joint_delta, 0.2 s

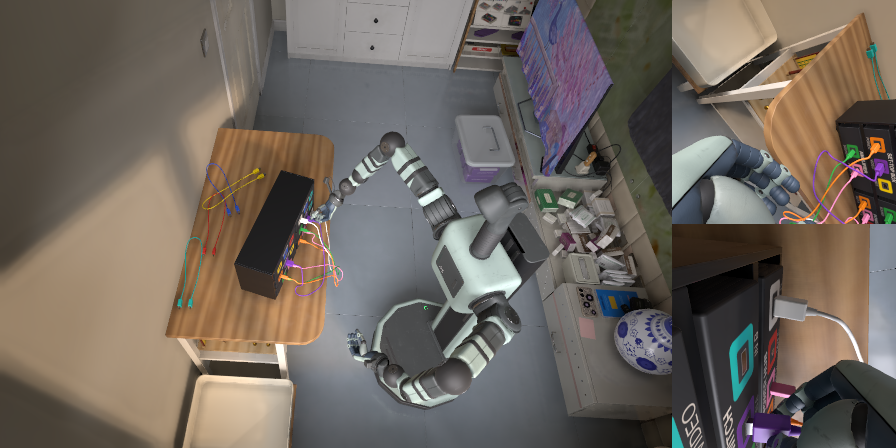R joints 145 62 -34 101 -32 -7 111, 465 -484 111, 97 21 -8, -11 12 -99, 0, tips 5 35 102, 14 52 106, 6 38 52, -9 36 47. L joints 121 24 2 115 -49 -1 59, 467 61 187, 3 -100 8, -50 5 87, 24, tips 12 -21 104, 18 -58 106, 3 -57 105, -10 -58 102. Torso joints 713. Base. Camera 759 518 1658, -21 -51 -83, -95 30 5

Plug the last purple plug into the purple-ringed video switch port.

R501499499508498509494501t509516494i504474489m500500500r500500500 L500500500500500500500499t500500500i500500500m500500500r500500500 B500500500
